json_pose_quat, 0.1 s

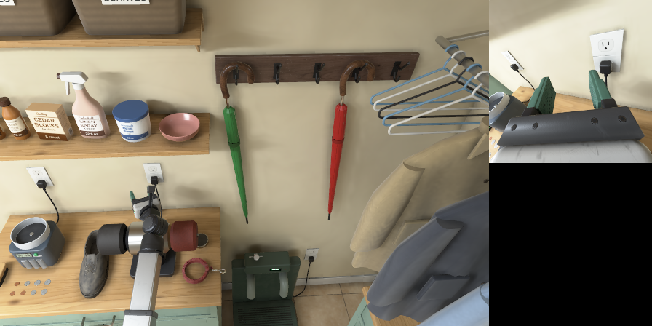R 937 13 294, 90 43 -4, 42 -90 -13, 56. Camera 31 -322 1303, 72 -6 -69, -6 -100 2
{"arm": {"position": [0.937, 0.013, 0.294], "rotation": [0.196, -0.714, -0.114, -0.663], "gripper": 0.056}}

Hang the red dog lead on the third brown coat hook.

{"arm": {"position": [0.921, -0.001, 0.308], "rotation": [0.174, -0.686, -0.097, -0.700], "gripper": 0.050}}
